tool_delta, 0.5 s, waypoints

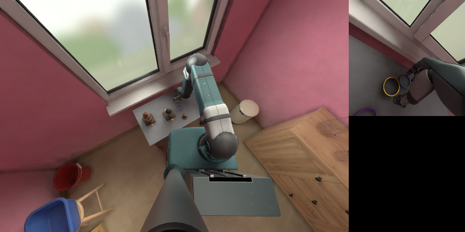R 46 953 575, 0 100 0, -21 0 98, 46, tips 15 5 124, 15 88 125, 6 44 74. Camera 1023, 0 93 36, 100 0 0

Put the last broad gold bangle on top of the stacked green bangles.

R511500557499500498501t500500500i500500500m500500500
